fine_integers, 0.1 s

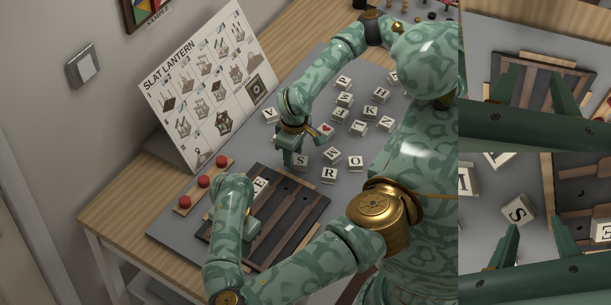R 423 -43 72, 1 -2 -100, -7 100 -2, 44. L 368 290 122, 0 -1 -100, 100 -1 0, 44. Base. Camera -166 949 1457, 41 -50 -76, -81 -58 -5
42317,-4263,7160,-1024,31285,-249,4394,36772,28993,12164,22257,22060,-35,4366,0,0,0

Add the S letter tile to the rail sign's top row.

41699,-6084,6216,-5516,30883,-198,4394,36777,28988,12163,22262,22066,-20,4366,0,0,0
